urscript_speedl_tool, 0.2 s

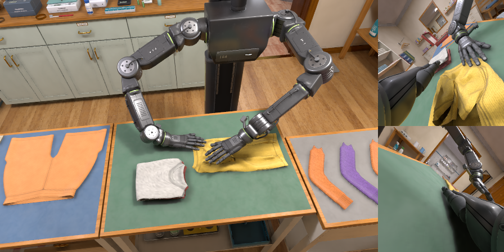R -41 938 655, 39 92 0, 92 -39 0, 26, tips 47 87 63, 22 120 82, 4 131 83, -15 123 80, -33 103 72. L 107 860 558, -25 96 -10, 88 27 38, 23, tips 47 -87 62, 22 -120 81, 4 -126 90, -15 -122 82, -33 -103 71. Base. Camera 1695, -3 77 64, 100 4 0

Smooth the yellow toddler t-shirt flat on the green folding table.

speedl(in_tool([0.000, 0.000, 0.000, 0.00, 0.00, 0.00]), a=5) # right
rq_move(182) # right
set_thumb([0.000, 0.000, 0.000]) # right
set_index([0.000, 0.000, 0.000]) # right
set_middle([0.000, -0.007, 0.007]) # right
set_ring([0.000, -0.002, 0.006]) # right
set_little([0.001, 0.000, -0.006]) # right
speedl(in_tool([-0.004, 0.002, 0.004, 0.00, 0.00, 0.00]), a=5) # left
rq_move(182) # left
set_thumb([0.000, 0.000, 0.000]) # left
set_index([0.000, 0.000, 0.000]) # left
set_middle([0.000, 0.000, 0.000]) # left
set_ring([0.000, 0.000, 0.000]) # left
set_little([0.000, 0.000, 0.000]) # left
set_base([0.000, 0.000, 0.00])
